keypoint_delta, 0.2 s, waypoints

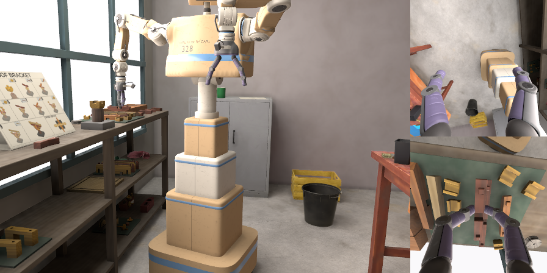R -507 175 2090, 0 100 1, -9 1 -100, 12, tips 0 -13 145, 0 16 146. L 78 12 1306, 0 100 0, -90 0 44, 126, tips 0 75 146, 0 -74 147. Base. Camera 1078, 0 17 99, 100 -1 0

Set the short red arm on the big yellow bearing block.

R496473443494499492505499514t500529482i500457471 L500500500500500499500501499 B500500500
